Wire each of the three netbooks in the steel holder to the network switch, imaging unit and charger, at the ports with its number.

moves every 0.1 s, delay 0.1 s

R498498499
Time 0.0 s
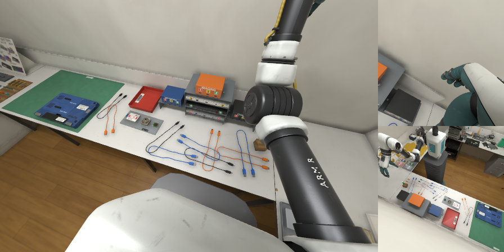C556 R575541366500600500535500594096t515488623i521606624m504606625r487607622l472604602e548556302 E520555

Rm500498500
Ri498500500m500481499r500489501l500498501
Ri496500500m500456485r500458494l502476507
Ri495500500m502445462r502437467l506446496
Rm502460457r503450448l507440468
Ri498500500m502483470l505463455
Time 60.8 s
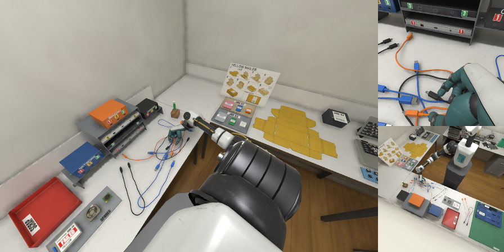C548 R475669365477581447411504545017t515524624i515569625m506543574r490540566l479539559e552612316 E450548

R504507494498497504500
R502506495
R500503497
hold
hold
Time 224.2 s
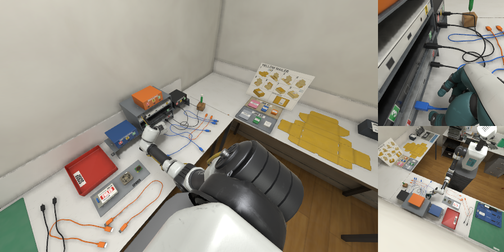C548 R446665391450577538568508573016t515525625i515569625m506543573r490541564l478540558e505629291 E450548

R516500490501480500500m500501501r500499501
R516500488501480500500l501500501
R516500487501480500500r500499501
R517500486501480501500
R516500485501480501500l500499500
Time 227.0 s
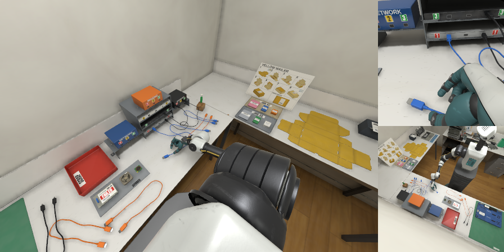C548 R475674355446578467448500585016t515525625i515568625m507544574r490540566l478539559e569616295 E450548

hold
R492504495500502500500
R485510490500504500500
R480513488500505500500
R481512489500506500500
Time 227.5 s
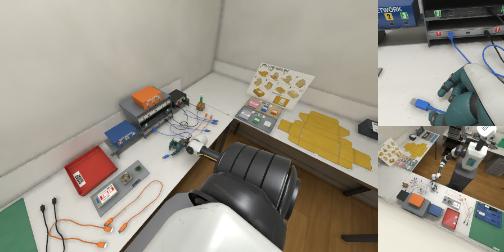C548 R471677352445578469451500587016t515525625i515568625m507544574r490540566l478539559e565619291 E450548

R484511491
R489511493
R493509497
R497507498
hold
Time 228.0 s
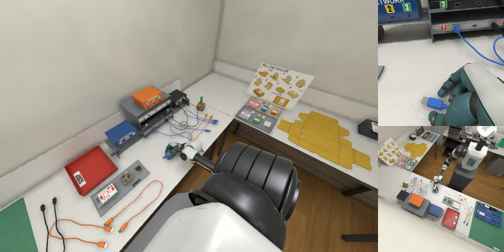C548 R465683350444578471455500589016t515525625i515568625m507544574r490540566l478539559e556627283 E450548

hold
R499500499t499500500
hold
Rt499505500i500495500
hold
Rt499506500i500495500
Rt499505500i501494500
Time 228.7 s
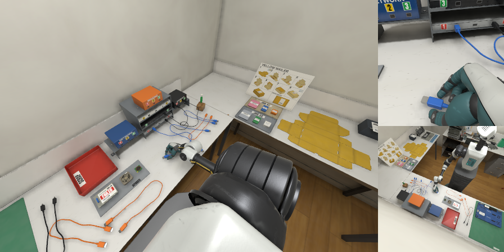C548 R465683350444578472455500589011t516529625i515565626m507544574r490540566l478539559e556627283 E450548

Rt499505500
Rt499506500i501494500
Rt498506499i500494500
Rt499504499i500497499
Rt499510497i501492497m500500499r500501498l501501499
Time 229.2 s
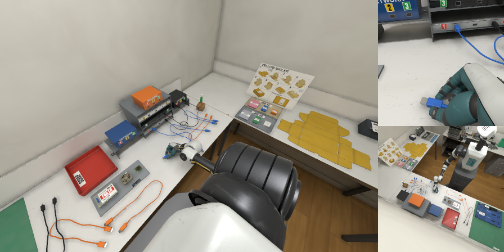C548 R465683350444577471455500589004t516533625i516559626m507544574r490540566l478539559e555627283 E450548

Rt500515495i502487495m500500497r500500497l501500497
Rt500516494i502486494r500500497l501500497
R499497500t500516494i503485494m500500497r500500497l501500497
R499494500t500516495m500500497r500500497
Rt500513496i502487496m500500497r500500497l500500498
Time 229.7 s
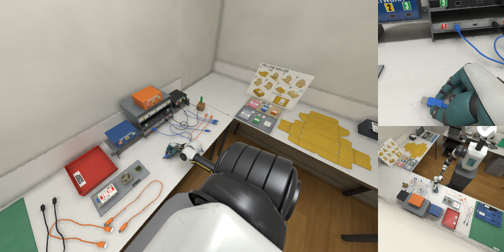C548 R465683350444578471455500589002t516534624i516559625m507544570r490540562l479539556e556627283 E450548

R499497499t500509498i501491498m500500497r500500497l500500498
Rt500507498i501492498m500500497l500501498
Rm500500497r500501498
Rt500508498l500501499
R499496500t500511497i501489496m500501498r500501499l500501499
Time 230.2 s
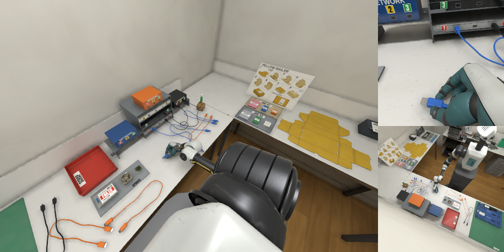C548 R465682349444578471455500589003t516533625i516559626m507544566r490540559l479540553e556627283 E450548

R499491500t501512496r500501499l500501499
R502484503500502499500i502489496m500501498r500501499l500501499
R507476509500505498500r500501499
R515474519499510498500r499501499
R522477530498515497500t501512497l500500499
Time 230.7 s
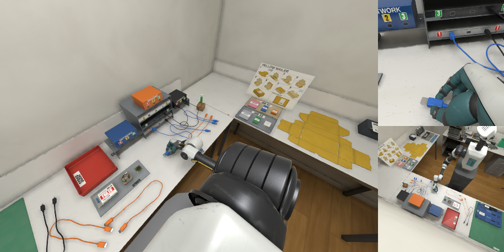C548 R468674354443579475461501592003t516534624i516559626m507545563r490542557l478542552e561624286 E450548

R527484537497517496500r500501499
R529489541498518496500t502514496i502486495r500501499
R530493542498518496500t502516494i502484494
R532495542498518496500t502519493i503482493
R533495542498518496500t502521493i503480492
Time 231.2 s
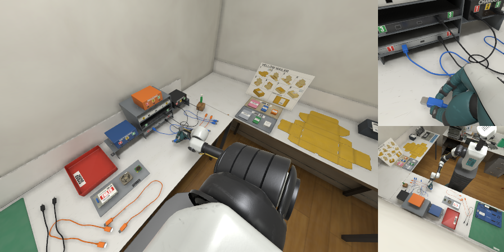C548 R482669372443581488488507599003t516534624i516559626m507545563r490543556l478542551e568617295 E450548

R533495541499518497500t502518494i503482493
R534494540499519497500t501515495i502484494
R535494538499519498500t501518494i503482493
R536494536499519498500t501516495i502484494
R536494534499519498500t501511496i502488496m500500499
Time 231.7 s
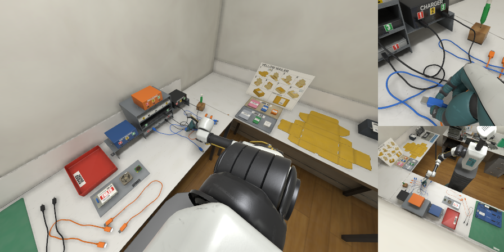C548 R500667394445584503520509597003t516535625i516559625m507545563r490543556l478542551e571609305 E450548

R536493531499520498500
R535493529498519498500
R535492527498519498500t501512497
R536491526499519498500
R534489523500518498500
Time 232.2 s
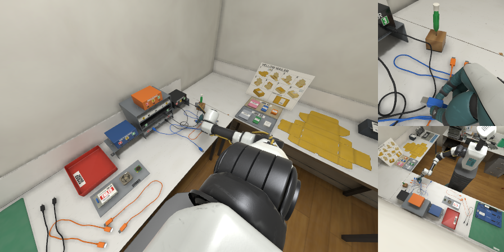C548 R519664410451585518552511585003t516534625i516559625m507545562r490543556l478542551e572602312 E450548

R527487519500515499500
R518489513501510499500
hold
hold
R499498499
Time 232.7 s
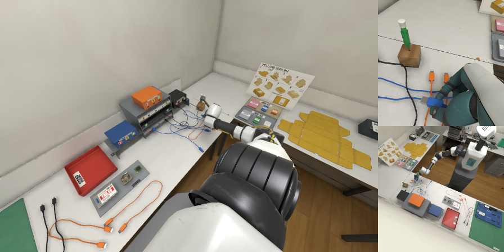C548 R530660417457586527567510574003t517534625i516559626m507545562r490543556l478542551e572599315 E450548

hold
B500503501
B501512505
B502526510
B503539516
B504551521
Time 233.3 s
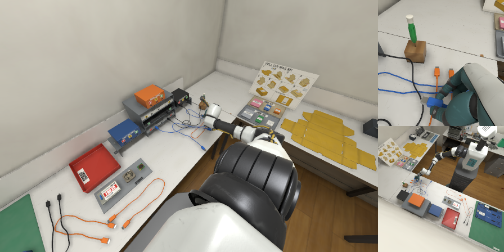C549 R528661416457586527567510574003t516534625i516559626m507545562r490543556l478542551e571598314 E450548

B504559524
B504565526
B504566527
B504565527
B504560525
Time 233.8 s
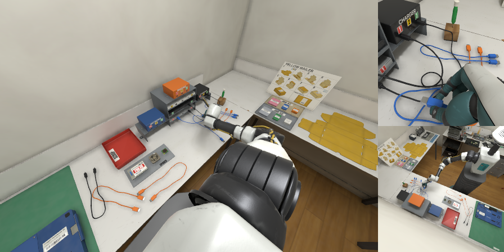C548 R530660417457586528567509574003t516534625i516559626m507545562r490543556l478542551e576599317 E450548

B503554522
B503544518
B502532513
B501518507
B501508503
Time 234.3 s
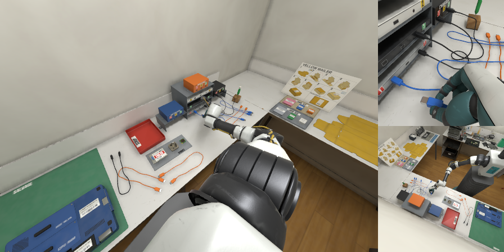C548 R531660419457586528567509574003t516534625i516559626m507545562r490543556l478542551e574599318 E450548

B503510505
B506522511
R495496497500500500500 B509537517
B512549521
B515558525
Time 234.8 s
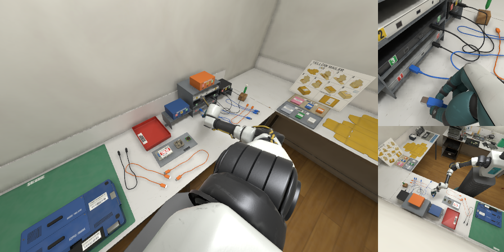C549 R527661416456586527567511574003t516534625i516559626m507545562r490543556l478542551e571598314 E450548

B516563527
B516565529
B515563528
B514557526
B512550523
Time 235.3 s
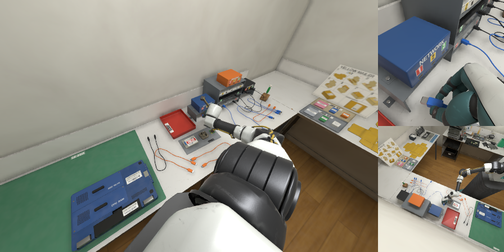C548 R530660418457586527567510574003t516534625i516559626m507545562r490543556l478542551e576599317 E450548

B510541519
B507529513
B504515507
hold
hold
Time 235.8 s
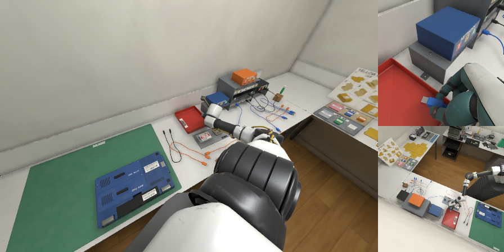C548 R531660419457586527567510574003t516534625i516559626m507545562r490543556l478542551e574599317 E450548

hold
hold
hold
hold
hold
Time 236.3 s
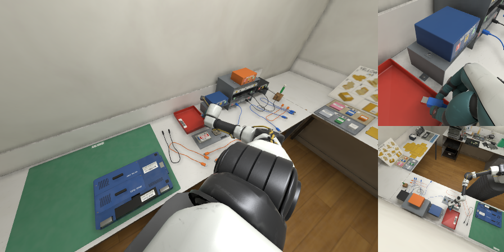C548 R529660417457586527567510574003t516534625i516559626m507545562r490543556l478542551e572599315 E450548

hold
R501499500
R506499503501503500500
R514499505502506500500
R526500505503511500500
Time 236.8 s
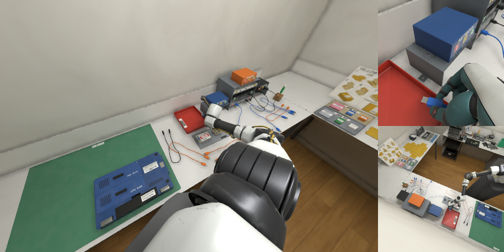C548 R531661418457586529569510572003t516534625i516559626m507545562r490543556l478542551e572599315 E450548

R535501504504515500500
R541502502505517500500
R542500503506517500500
R541498509508515500500
R538496517509514500500
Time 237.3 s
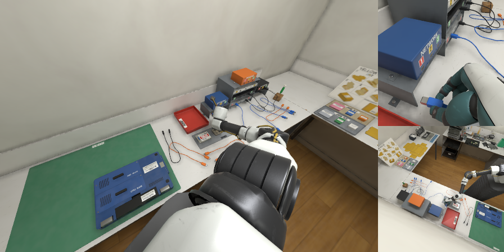C548 R551661422467582546585505553003t516534625i516559626m507545562r490543556l478542551e575596315 E450548

R525497522507511500500
R512498523505507500500t500514495i502486495
R501500519503503500500t501516494i503484494
R496500513t501519493i503482493
R496499506t501516495i503484494
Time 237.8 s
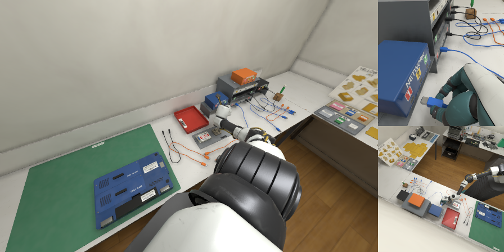C548 R560661432473577558591501541003t516534624i516559626m507545562r490543556l478542551e566602317 E450548

Rt500511497i502488496
hold
hold
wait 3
R499497498
hold
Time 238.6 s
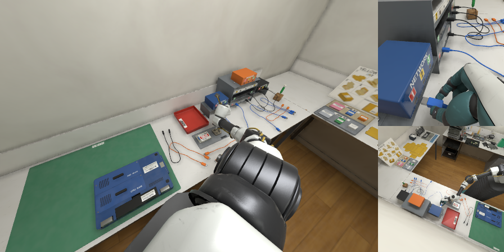C548 R560662434473577558591501541003t516534625i516559625m507545562r490543556l478542551e563604318 E450548

hold
R499498499500501500500
hold
R498497502497500499500
R496496504494499499500
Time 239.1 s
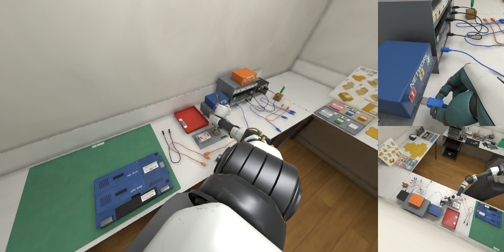C548 R559662434474577558592501540003t516534625i516559625m507545562r490543556l478542551e563604318 E450548

R495496505495499499500
R496497504
R497498502
R497498502
R497498502
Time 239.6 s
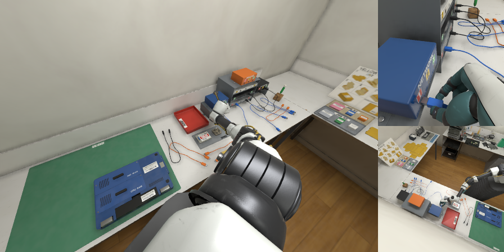C548 R558661436474581553591502541003t516534625i516559625m507545562r490543556l478542551e557604321 E450548

R497498502500501500500t502512496i502489496
hold
Rt503514496i502486496
Rt504516495i503484494
Rt504518494i503482493
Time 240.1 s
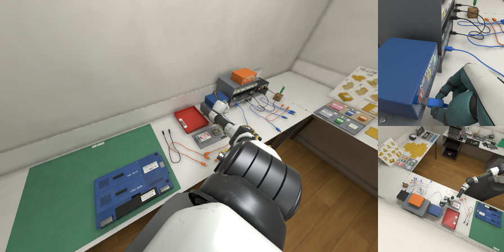C548 R558661437475581553591502540003t515534624i516559626m507545562r490543556l478542551e555604322 E450548

Rt504521493i504480492
R497497500501499500500t505533485i506469484m500500501l501500501
R495498501502498501500t507544475i508459473
R494498502503500501500t507544474i507457471
R493498503504504502500
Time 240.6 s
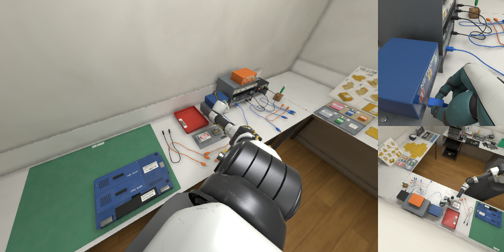C548 R557661437474580554591502541001t515536624i516559626m507545563r490543556l478542551e555604322 E450548

R492498503504507502500i510457471
R492498503504507502500t509541476i510455470
R492498504504505501500
R492498505504504501500t510538478i511453469
R491498506504503501500
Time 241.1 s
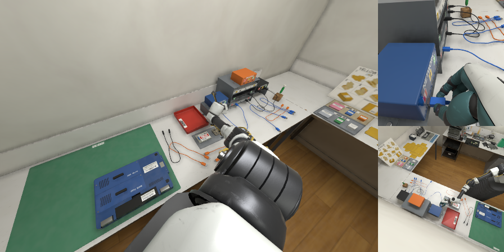C548 R555662439479576561595502531000t512540623i515563626m507545563r490543556l478542551e549607323 E450548

R491498507504503502500t512536479i512452469l500500499
hold
hold
hold
R499497503496493499500
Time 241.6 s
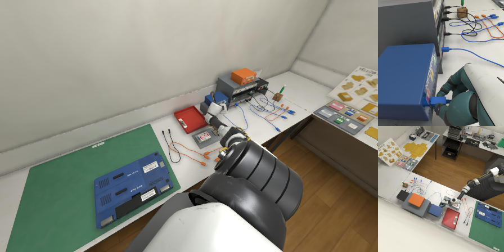C548 R555662440480574564596502528000t512541622i515563626m507545563r490543556l478542550e547607324 E450548

R504496501492488497500t513531483i510457476
R505496499494490497500t513528486i509460480
R504496497t511526487i508463482
R502497496499499500500t509527488i507466484
Ri507469485
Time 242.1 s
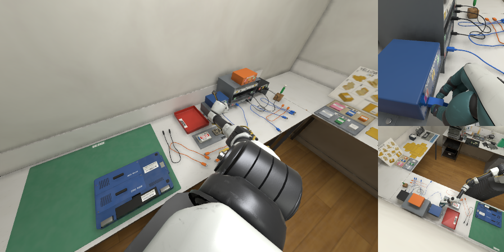C548 R557662438475579556592502539001t516536624i516559625m507545563r490543556l478542550e553605323 E450548

R500497497500500500500t507528488i506470486
Ri506471486
Rt507528488i506472487
Rt505522492i504478491
R500497498t502507498i501492498
R499497499t500499500i500501500
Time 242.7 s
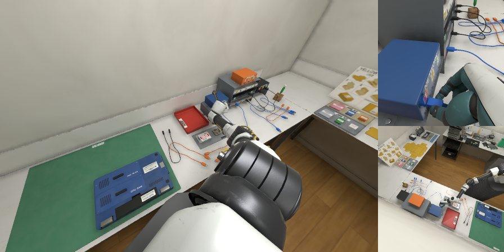C548 R557661438475579555592502539003t517534625i516559626m507545563r490543556l478542550e554605322 E450548

Rt500497500i499503500
Rt500496499i499505499
R501495497t500490499i499510499m500498503r500498504l500499503
R502491494t499493500i499507500m500499504r500499503
R504485490t499496500i500504500m499499507r500498507l501498506
